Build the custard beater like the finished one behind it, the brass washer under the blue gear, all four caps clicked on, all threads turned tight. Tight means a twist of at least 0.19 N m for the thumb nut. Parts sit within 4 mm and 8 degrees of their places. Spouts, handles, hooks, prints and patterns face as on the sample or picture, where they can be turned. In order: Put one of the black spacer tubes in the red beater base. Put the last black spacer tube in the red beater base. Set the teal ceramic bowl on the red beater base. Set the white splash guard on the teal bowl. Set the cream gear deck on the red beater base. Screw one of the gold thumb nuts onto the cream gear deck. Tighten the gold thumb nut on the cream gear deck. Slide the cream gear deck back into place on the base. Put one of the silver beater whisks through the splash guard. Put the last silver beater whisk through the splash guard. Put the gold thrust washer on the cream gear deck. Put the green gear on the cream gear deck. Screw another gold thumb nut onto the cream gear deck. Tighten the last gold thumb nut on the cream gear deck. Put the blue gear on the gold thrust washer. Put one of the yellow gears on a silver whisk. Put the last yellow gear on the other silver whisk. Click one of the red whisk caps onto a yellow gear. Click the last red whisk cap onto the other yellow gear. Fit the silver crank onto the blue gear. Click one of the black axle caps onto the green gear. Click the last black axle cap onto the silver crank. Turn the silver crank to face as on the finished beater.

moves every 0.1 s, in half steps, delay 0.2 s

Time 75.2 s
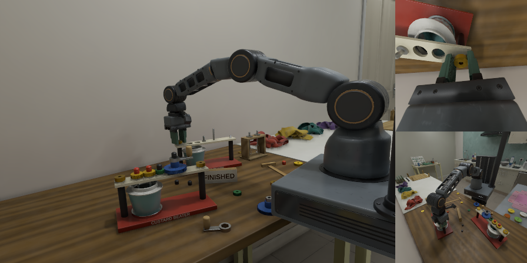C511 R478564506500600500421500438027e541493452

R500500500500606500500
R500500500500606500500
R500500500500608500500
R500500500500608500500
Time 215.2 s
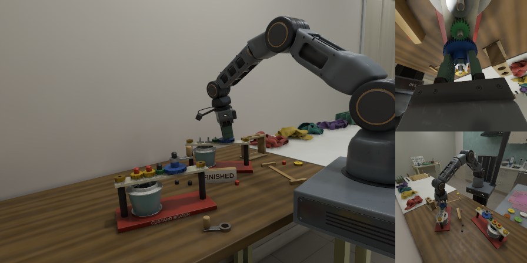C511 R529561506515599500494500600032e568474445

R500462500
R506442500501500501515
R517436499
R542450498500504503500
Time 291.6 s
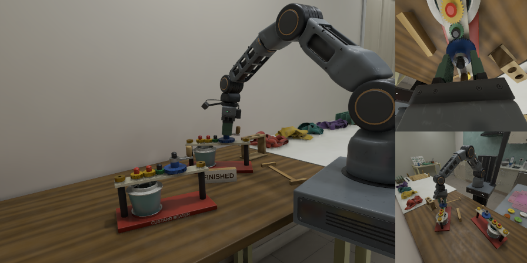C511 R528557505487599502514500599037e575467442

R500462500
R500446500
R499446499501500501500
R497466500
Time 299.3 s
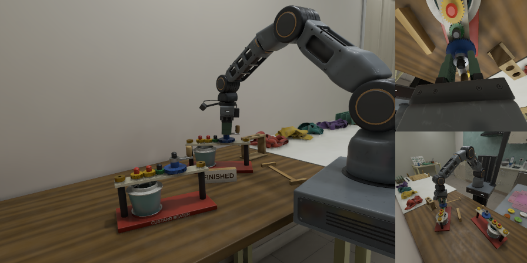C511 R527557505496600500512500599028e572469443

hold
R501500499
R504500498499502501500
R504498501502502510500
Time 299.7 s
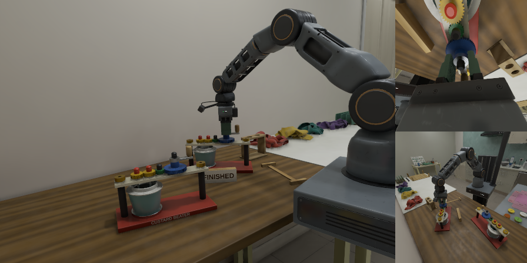C511 R527557505500600500512500599028e572470443

R501498501502500518500
R503498500502500518500
R503500500502500513500
R503500500502500507500
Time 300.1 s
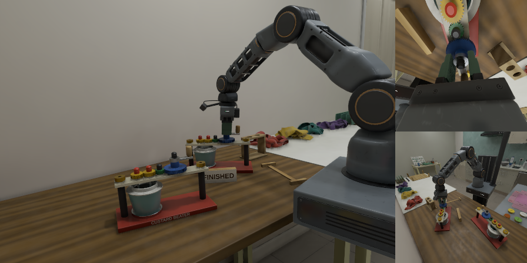C511 R528557505491600501513500599028e573468442

hold
hold
R503500500499500499510
R503500500499500499509
hold
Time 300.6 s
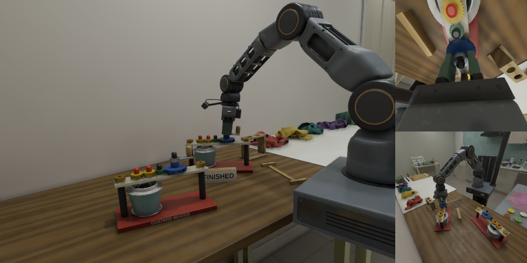C511 R528557505487599502513500599028e575467442

hold
hold
hold
hold
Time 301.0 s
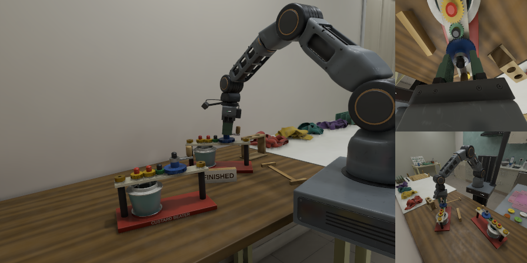C511 R528557505487599502513500599038e575467442

hold
R499482499
R499460499500500500503
R503438494
R509430487
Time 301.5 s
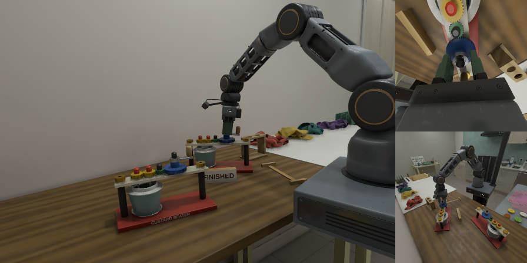C511 R528556505487599502513500599037e575467442

R516430477
R521442471
R520458472
R514476478
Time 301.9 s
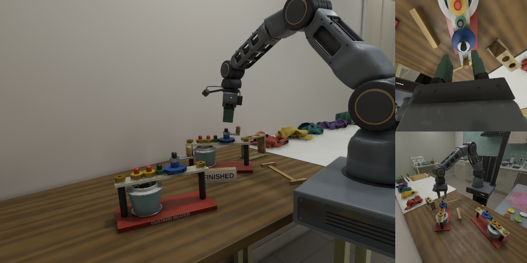C511 R530542503487599502513500599040e579460436

R508488488
hold
hold
hold
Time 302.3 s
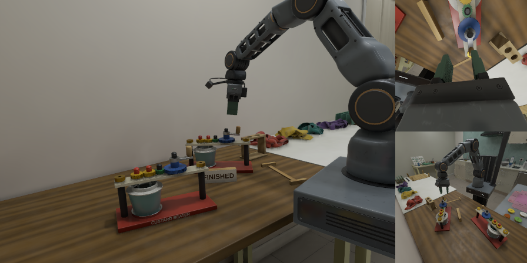C511 R533536498487599502513500599040e582456431

R497512489500496497500
R494524473500492494500
R491546459500486492500
R489564452501482490500
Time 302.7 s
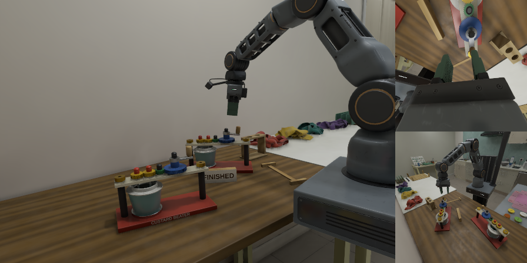C511 R533538497489599501511500599040e582456431

R489578452499480489500
R489582455499480489500
R492580464500482492500
R494572473500484494500
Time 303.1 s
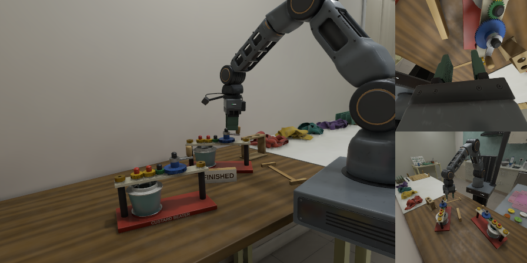C511 R531551487496600500498500600040e579457430

R496556483498486496500
R497540492500490497500
R500520497
hold
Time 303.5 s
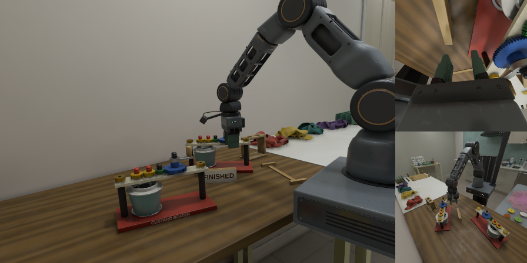C511 R530565482500600500487500599040e573461432

hold
R499500501
R499496501500500500538
R500476503500504500500
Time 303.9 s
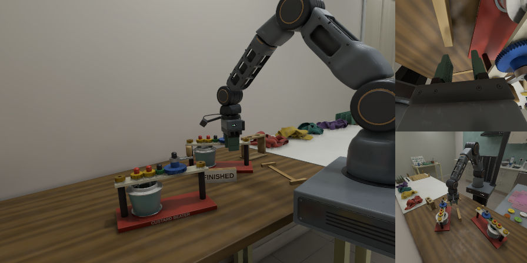C511 R530567481500600500486500599040e572462433

R499450507500508500500
R498424520500514500500
R498410536500516500500
R496414558500518500500
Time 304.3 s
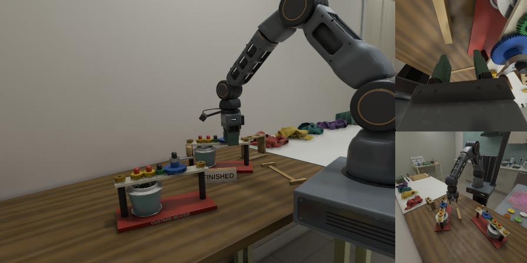C511 R529560483500600500490500599053e574460432

R495432574500518500500
R494472581500518500500
R495512574500516500500
R497552554500514500500
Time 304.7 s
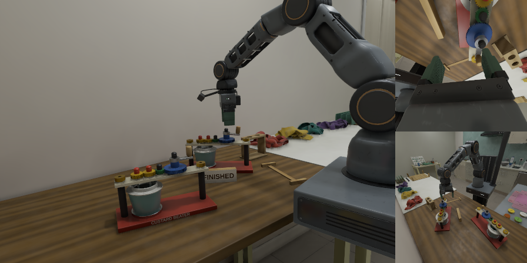C511 R528544496500600500503500600078e576460433

R499574531500514500500
R499572513
R499552504
R500528500
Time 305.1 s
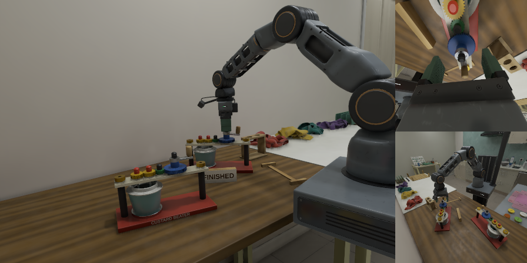C511 R528555505501600500513500599078e572468442

hold
hold
hold
R500510500
R500522500
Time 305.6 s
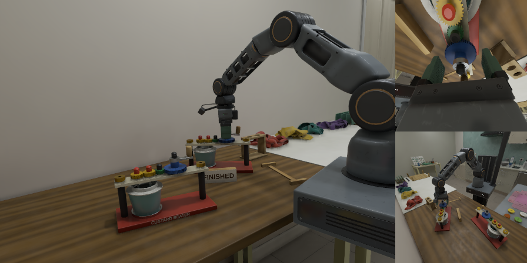C511 R527560505500600500513500599078e571471444

R501526499
R500522500
R500512500
hold
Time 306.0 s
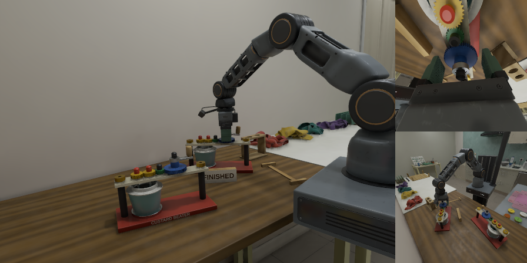C511 R527563505500600500513500599078e570472445

hold
hold
R500500500500500500482
hold
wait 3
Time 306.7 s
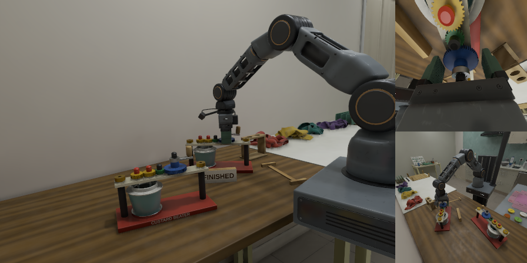C511 R528565505500600500513500599078e570473445

hold
hold
hold
hold
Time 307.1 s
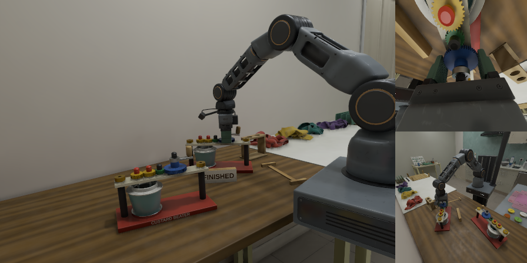C511 R527565505500600500513500599063e570473445

hold
hold
R501500499500500497500
hold
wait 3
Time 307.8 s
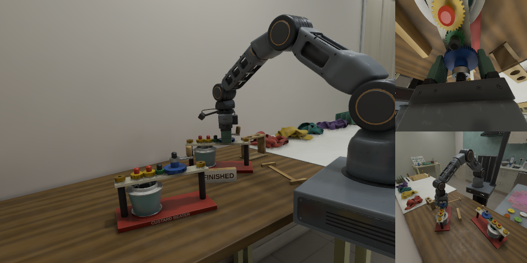C511 R528565505501600500513500599063e570473445

hold
hold
hold
R503502500
hold
hold
R500500500
hold
hold
hold
R500500500500500500516
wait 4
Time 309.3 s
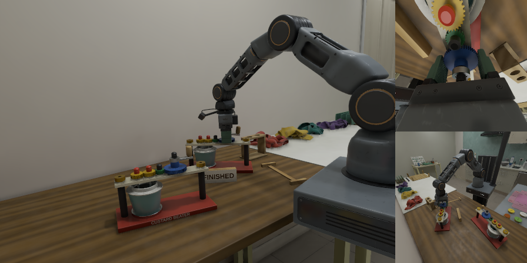C511 R528565505501600500513500599064e570473445

hold
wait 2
R501490501
R503482500
R500474500502500510500
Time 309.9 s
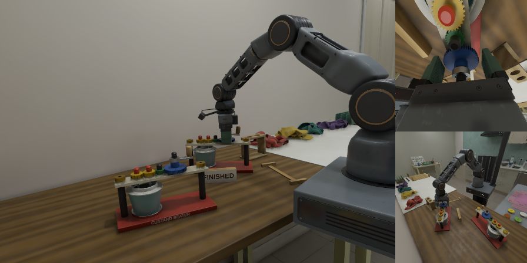C511 R528565505502600500513500599079e570473445

R499472499502500518460
R500472500502500521460
R500476500502500518460
R499486501502500510463
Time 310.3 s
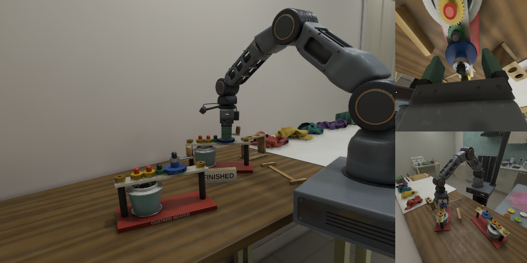C511 R528559505493600501513500599078e572470443

hold
hold
R500500500
hold
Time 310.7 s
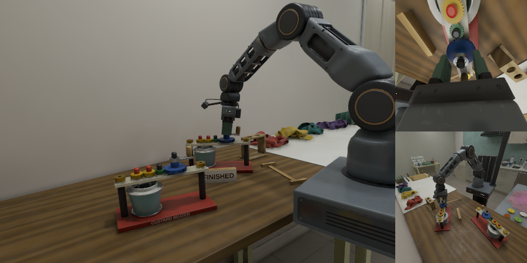C511 R527557505487599502513500599043e575467442

hold
hold
R500500500499500501485
hold
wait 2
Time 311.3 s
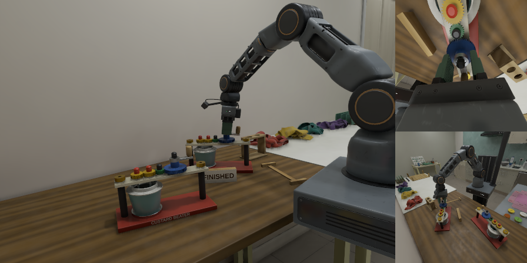C511 R527557505487599502513500599037e575467442

hold
hold
hold
hold
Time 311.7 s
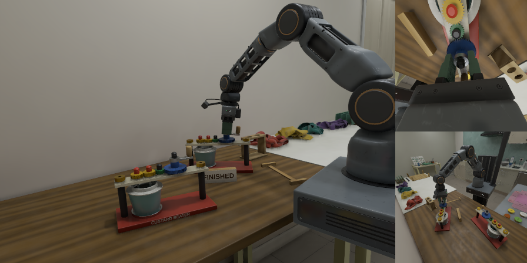C511 R527557505486599501513500599029e575467442

R500500500501502493500
R500502500498502487500
R500502500498506490500
R500502500498510496500
hold
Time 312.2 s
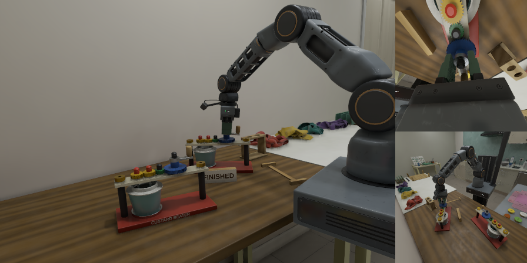C511 R527557505492600501514500599029e574468442

hold
R500500500500502500510
R500500500500502500509
hold
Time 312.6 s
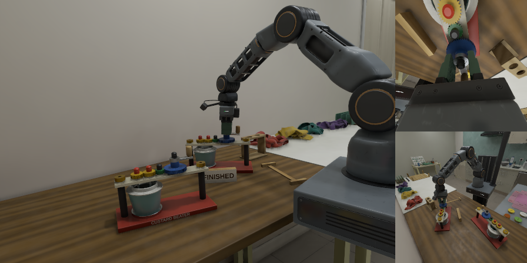C511 R527557505493600501519500598029e573468442

hold
hold
hold
hold
hold
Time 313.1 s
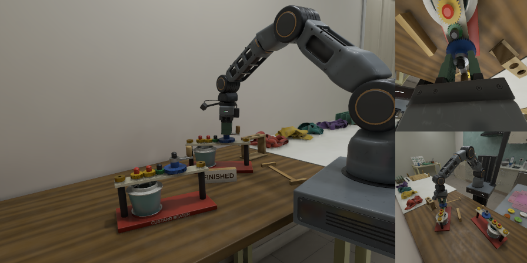C511 R527557505493600501519500598033e573468442

hold
hold
R500500500500500500538
hold
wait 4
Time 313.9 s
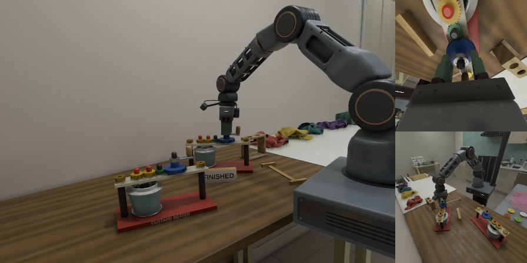C511 R527557505493600501519500598045e573468442

hold
hold
hold
hold
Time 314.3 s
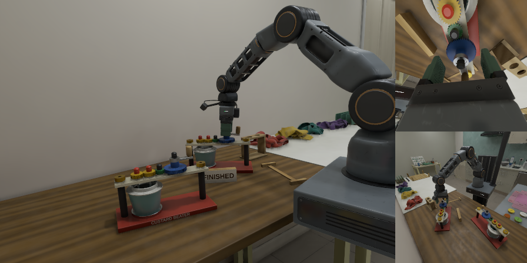C511 R527557505493600501519500598076e573468442

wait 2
R500516500500496494500
R500532500500492492500
R500538500498492490500
R500532500500494492500
R500518500500496494500
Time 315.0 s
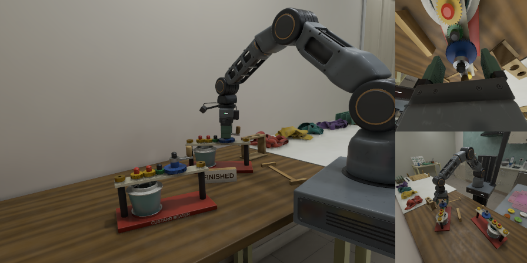C511 R527560505496600501517500599076e572470443

hold
R500500500
hold
R500500500500500500484
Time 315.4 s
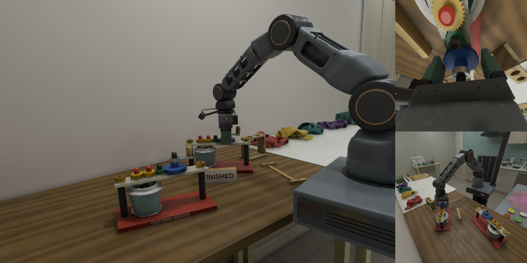C511 R527565505500600500513500599076e570473445

hold
hold
hold
hold
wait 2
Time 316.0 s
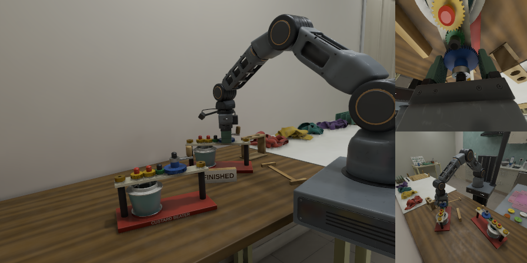C511 R528565505500600500513500599063e570473445

hold
R500500500499496499497
R501500499498494496497
R503500500500496497497
R501502499501498499497
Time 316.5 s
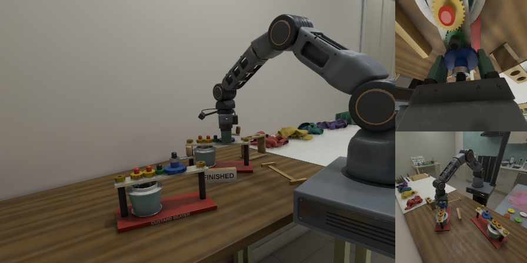C511 R528565505501600500512500599062e570473445

R503502500500500500497
R501502499499500499497
R501502499499500499497
R501502499500500500497
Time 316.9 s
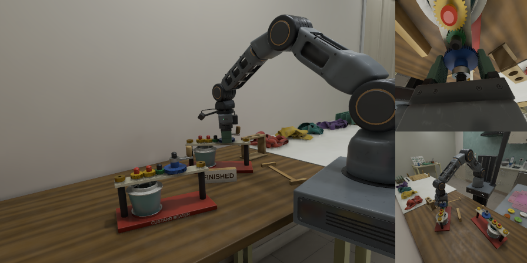C511 R528565505502600500511500599062e570473445

R501502499500500500497
R503502500499500499497
hold
R503502500500500500497
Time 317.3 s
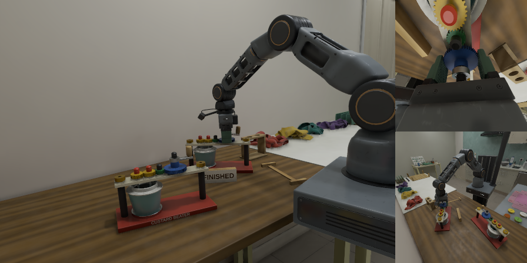C511 R528565505502600500511500599062e570473445

R503502500500500500497
R501502499501500499514
hold
R501502499499500499500
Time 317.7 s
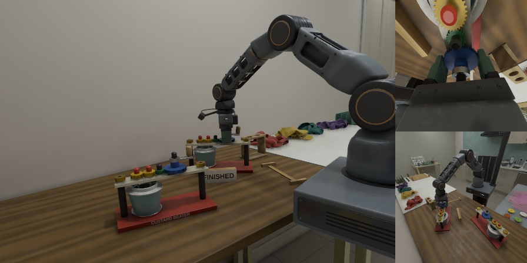C511 R528565505501600500511500599062e570473445

hold
R500498503
hold
hold
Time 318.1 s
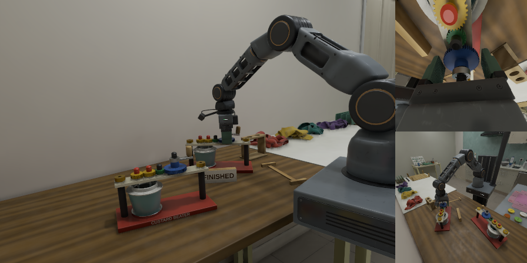C511 R528565505502600499511500599076e570473445

hold
R500490500
R500480500500500503500
R499474499502502513500
R499472499504504522461
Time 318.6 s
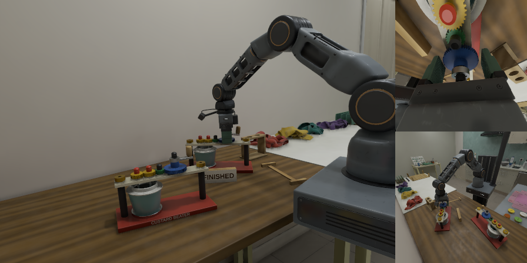C511 R528564505502600499511501599076e570473445

R500472500504504522500
R499476501502502515500
R499488501500502508500
R500496500
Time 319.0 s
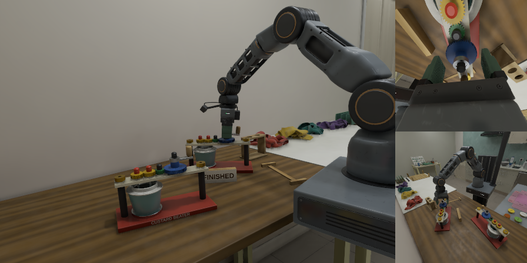C511 R528559505490599501513500599076e574468442

hold
hold
hold
hold
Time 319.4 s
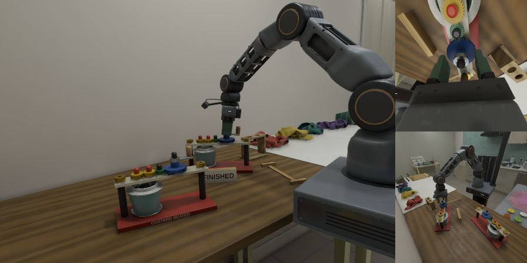C511 R528557505486599502514500599049e575467442

hold
R500500500500500500485
hold
hold
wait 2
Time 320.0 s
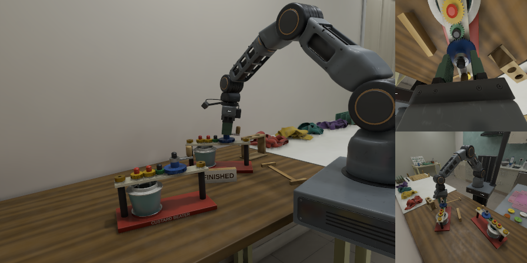C511 R528557505486599502514500599037e575467442

hold
hold
R500500500500500500493
R500500500500500500504
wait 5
R500500500500496500500
R500500500500494500500
R500500500500498494500
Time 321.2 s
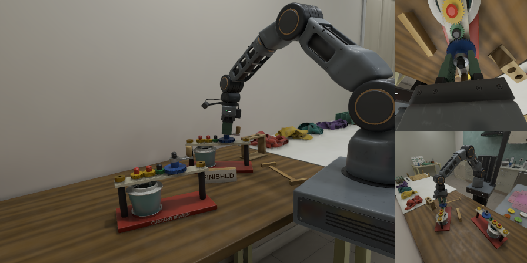C511 R528557505486599502514500599029e575467442

R501500501498502490500
R500500500500506492500
R500500500500508497500
R500500500500506500500
